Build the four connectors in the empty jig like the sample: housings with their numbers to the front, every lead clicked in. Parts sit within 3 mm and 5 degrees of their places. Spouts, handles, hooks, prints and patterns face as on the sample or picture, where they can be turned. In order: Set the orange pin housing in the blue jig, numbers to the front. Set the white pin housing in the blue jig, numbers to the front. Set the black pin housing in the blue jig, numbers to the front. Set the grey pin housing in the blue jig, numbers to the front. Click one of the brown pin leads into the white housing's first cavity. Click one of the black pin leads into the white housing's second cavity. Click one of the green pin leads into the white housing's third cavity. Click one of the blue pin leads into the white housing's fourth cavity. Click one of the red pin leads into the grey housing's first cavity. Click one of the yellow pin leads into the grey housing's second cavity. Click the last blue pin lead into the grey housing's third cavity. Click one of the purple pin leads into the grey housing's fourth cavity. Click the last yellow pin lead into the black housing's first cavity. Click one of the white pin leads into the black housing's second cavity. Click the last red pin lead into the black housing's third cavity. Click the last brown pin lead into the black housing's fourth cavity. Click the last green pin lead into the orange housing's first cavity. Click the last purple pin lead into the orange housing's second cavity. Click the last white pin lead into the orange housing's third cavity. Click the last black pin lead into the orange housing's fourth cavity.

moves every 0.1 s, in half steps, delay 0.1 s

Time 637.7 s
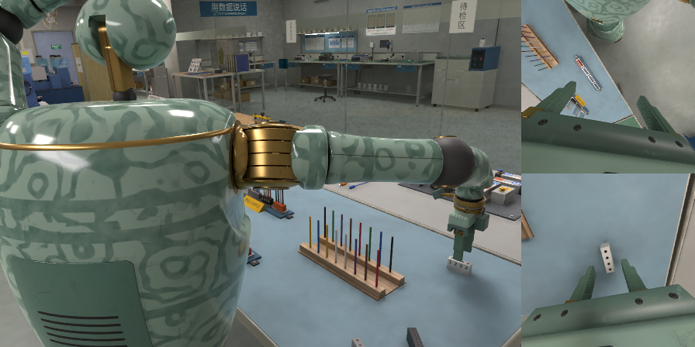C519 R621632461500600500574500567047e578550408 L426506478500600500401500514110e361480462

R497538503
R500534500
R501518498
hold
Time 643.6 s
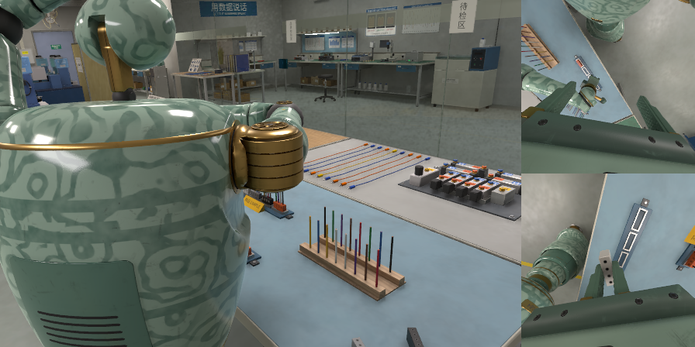C519 R444596506501600499540500592016e510542475 L426506478500600500401500514110e361479462

R500506500
hold
hold
hold
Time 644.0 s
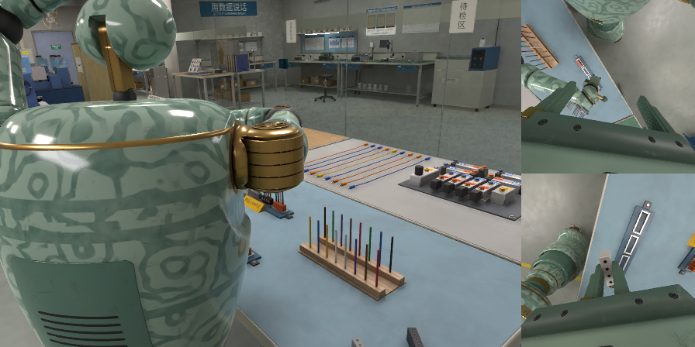C519 R444599506500600500540500592016e509544475 L426506478500600500401500514110e361480462

hold
hold
R501500498
hold
R502498499
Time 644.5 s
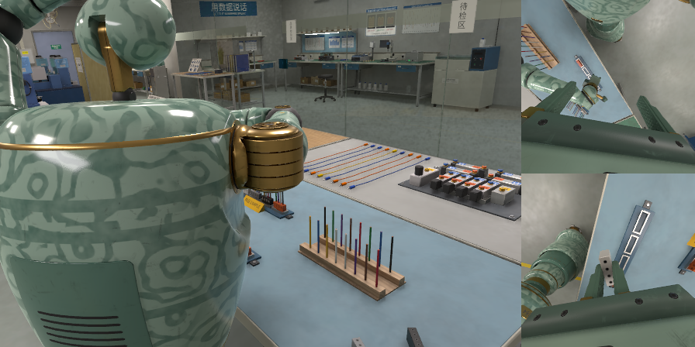C519 R444599506500600500540500592016e510544475 L426506478500600500401500514110e361480462

hold
hold
B501502497
B504510489
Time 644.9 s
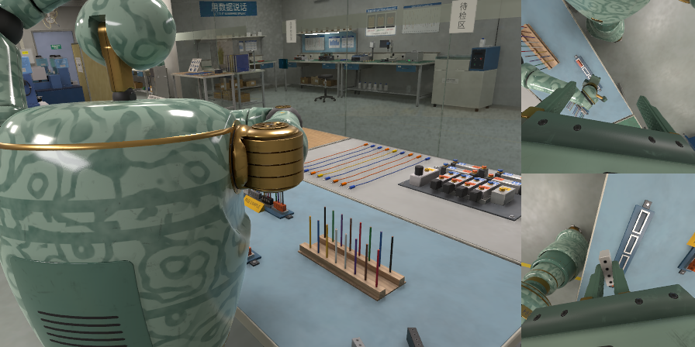C519 R444599506500600500540500592016e510544475 L426506478500600500401500514110e361480462

B508521478
B512531466
B515540455
B519546447
